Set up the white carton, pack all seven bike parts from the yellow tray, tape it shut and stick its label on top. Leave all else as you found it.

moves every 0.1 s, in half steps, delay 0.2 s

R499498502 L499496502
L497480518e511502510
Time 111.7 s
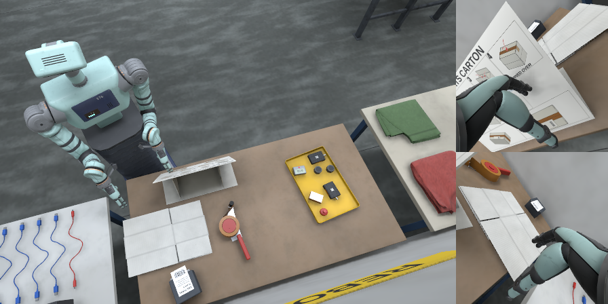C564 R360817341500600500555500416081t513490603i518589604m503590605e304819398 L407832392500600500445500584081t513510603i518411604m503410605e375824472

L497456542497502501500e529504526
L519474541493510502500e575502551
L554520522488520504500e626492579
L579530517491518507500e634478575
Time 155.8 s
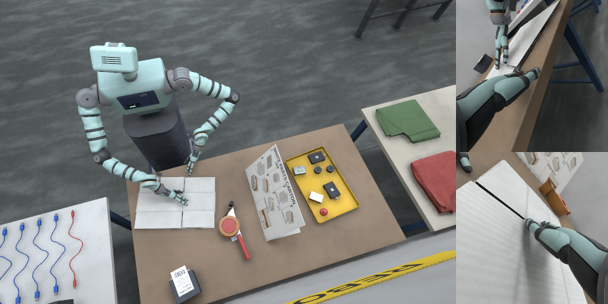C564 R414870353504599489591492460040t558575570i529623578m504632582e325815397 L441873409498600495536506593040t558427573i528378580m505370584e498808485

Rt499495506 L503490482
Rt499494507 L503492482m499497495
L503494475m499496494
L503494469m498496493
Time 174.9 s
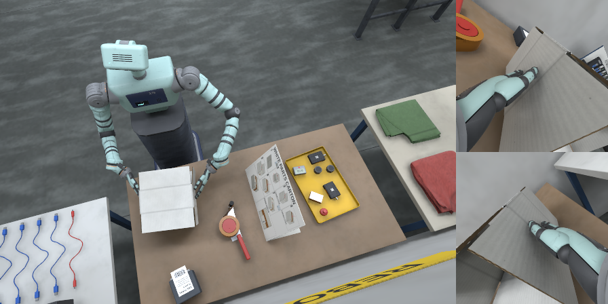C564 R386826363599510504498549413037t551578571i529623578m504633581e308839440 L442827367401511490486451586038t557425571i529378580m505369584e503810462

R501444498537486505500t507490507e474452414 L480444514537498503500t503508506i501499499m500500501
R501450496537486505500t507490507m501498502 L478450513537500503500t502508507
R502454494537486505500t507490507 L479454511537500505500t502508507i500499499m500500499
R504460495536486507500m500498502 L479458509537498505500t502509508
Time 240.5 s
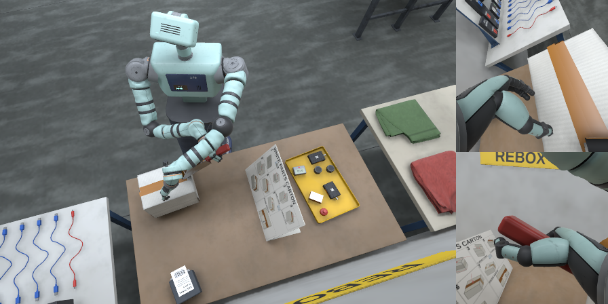C564 R490792380571564471496462408003t568517584i518531561m505532557e393802431 L424807347517595527566469568060t513497605i518425605m503424605e486747398

R527522512497500509500e518496498 L502524507
R516512508495500507500e508490490
R504508501494500515500e499484478 Li500498500
R494506498491500524500e502482477 Lm500498501
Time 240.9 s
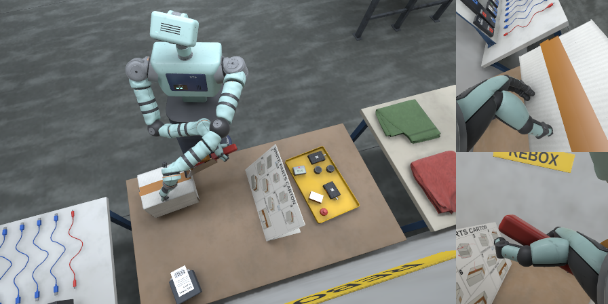C564 R496797382563570467501457410003t568517584i518531560m505532557e398800430 L422812348517595525566470569059t513497605i518425605m503425604e485749399

R492506499490500528500
R495504502489500530500e505480481
R498502506488500532500e507468470 Li500497501m501496502
R505504508488500532500m497503496e516464470 Li500496501
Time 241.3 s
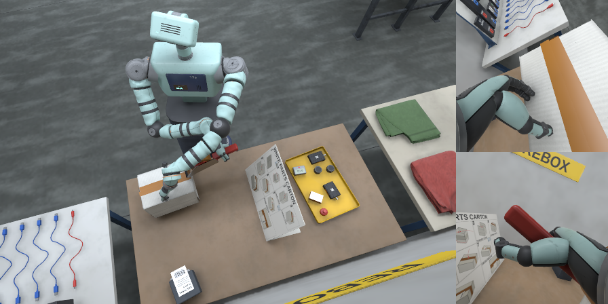C564 R495800382547579461511451413003t568517584i519532558m506532556e399796425 L422812347516596525567471569058t513497605i518426605m503426604e485749399

R536522518490500526500m496503496e543458476 Lm501495502
R564546524494500523500i501502497e568452483
R545562517494500521500m496503495e556456487 Li500495499m500494501
R509564503496500518500m497502494e525466486 Li500494499
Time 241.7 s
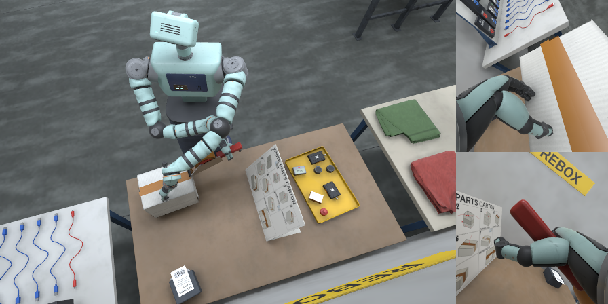C564 R502806385531583454520447417003t568516584i519532557m504532557e409787420 L422812347516596524566471569058t513497605i518427606m503426605e485749399

R473536492498500512500i501502497m499502493e491466473 Lm500494501
R451502484e463472467
R443476481e449480470 Li500495499
R446462480e448482474
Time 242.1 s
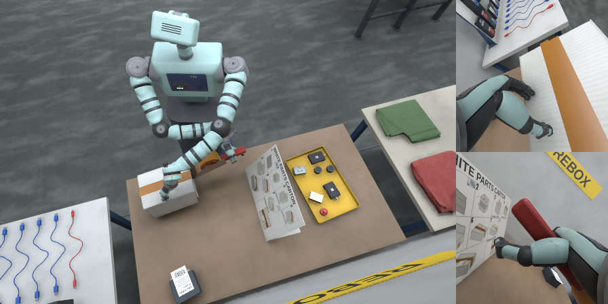C564 R499815384525584452524446419003t568517583i521533557m503531558e408780416 L422812347516596524567471569060t513497605i518424606m504425605e485749399

R461452485m502502495e463482480
R477448492i501502497m502502493e480482486 Li499499500
R491446495e493482489
R501450498m500502492e501484492 Li499500500m499497502
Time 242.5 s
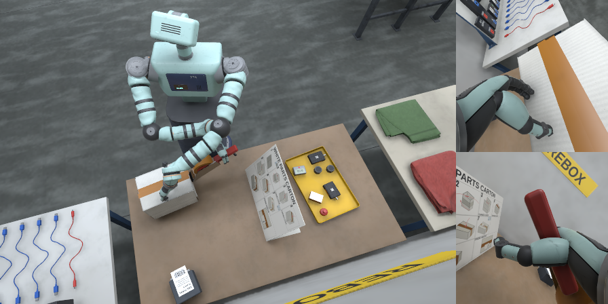C564 R491806381526584453523447418003t568516583i522533557m506529562e400777411 L422812347516596524567471569062t513497605i518422605m504423605e485749399

R528466510499500502500i500503497m500502493e529490502
R556482523501500498500e555484506
R557488523503500491500e551476502 Li500501500
R544488519507498481500e530476498
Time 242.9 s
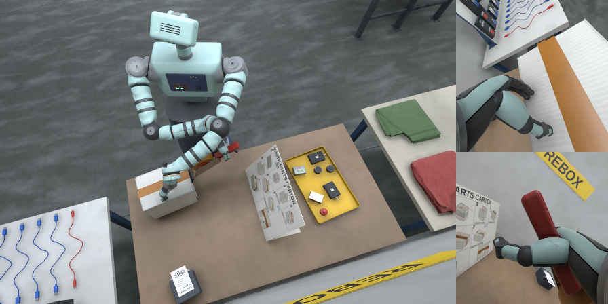C564 R497800383527584453522447418003t568516583i522533557m507530561e406774411 L422812347516596524567471569061t513497605i517423605m503424605e485749399

R535486515511498476500m501502494e520476497 Lm500497503
R533484514512500474500e518476496
R533486514510500472500e518478496
R531486514510500474500i500503496m501502494e516482497 Li500501500
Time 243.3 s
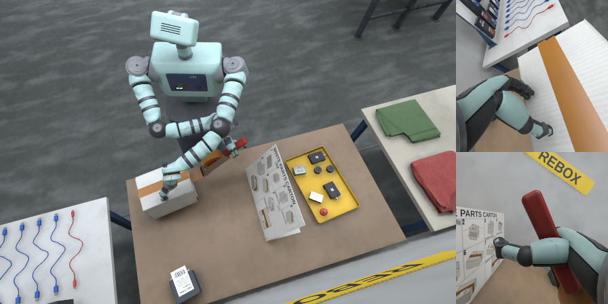C564 R506798387541581459514450415003t568516583i522533557m507530561e410771411 L422812347516596524567471569061t513497605i517423605m504424605e485749399

R519490507507500486500e511488500 Lm499496502
R506494502e504494500
Re501496498
hold
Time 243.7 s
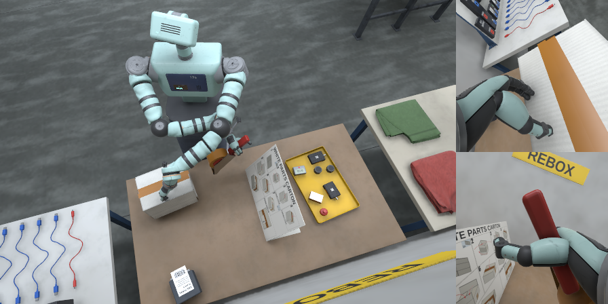C564 R512796389554576464506454412004t568516583i522533557m508530561e414768411 L422812347516596524567471569060t513497605i517424605m504424605e485749399

R497496501499500504500
hold
R495494496505502498500e496488494 L509490505i500501500m500499500
R486486486515504488500e482476485 L508446507505500498500t500495500i500506500m500502500
